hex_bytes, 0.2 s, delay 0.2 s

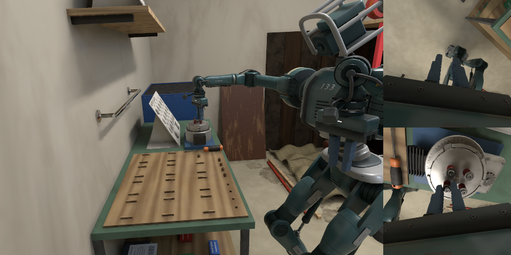R 32 384 1376, 1 100 0, -47 1 88, 16. L 329 270 519, 1 100 0, -45 1 90, 21. Base. Camera 536, -1 30 95, 100 5 0

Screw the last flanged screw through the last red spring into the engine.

800800800800800800E90800800800800800800CF1800800800
